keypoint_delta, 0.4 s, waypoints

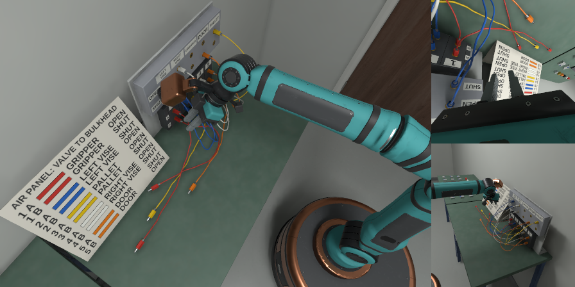R -67 667 446, -59 80 -15, 27 2 -96, 23. Camera 897, 2 87 49, 100 -2 0

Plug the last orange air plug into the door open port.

R502606472517498416557496439
